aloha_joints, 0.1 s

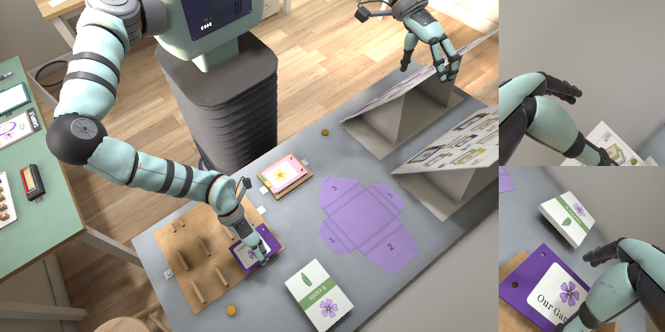R joints 78 55 -112 96 34 -47 119, 526 -240 75, 6 -1 -100, 100 0 6, 81, tips 13 -16 101, 18 92 103, 4 95 102. L joints 45 57 -21 125 63 -93 75, 525 209 391, 43 -6 -90, -89 14 -43, 81, tips 13 10 103, 18 -89 104, 3 -89 105. Torso joints 311. Base. Camera 714 -304 819, -45 22 -86, 57 82 -9
[0.793, 0.991, -0.368, 2.185, 1.100, -1.620, 1.303, 1.00, 0.013, 0.010, 0.103, 0.018, -0.089, 0.104, 0.003, -0.089, 0.105, 1.355, 0.964, -1.954, 1.681, 0.585, -0.827, 2.077, 1.00, 0.013, -0.016, 0.101, 0.018, 0.092, 0.103, 0.004, 0.095, 0.102, 0.311, 0.000, 0.000, 0.000]

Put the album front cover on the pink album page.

[0.793, 0.991, -0.368, 2.186, 1.100, -1.621, 1.303, 1.00, 0.013, 0.010, 0.103, 0.018, -0.089, 0.104, 0.003, -0.089, 0.105, 1.301, 0.932, -1.934, 1.624, 0.523, -0.802, 2.083, 1.00, 0.013, -0.016, 0.101, 0.018, 0.095, 0.101, 0.004, 0.095, 0.102, 0.311, 0.000, 0.000, 0.000]
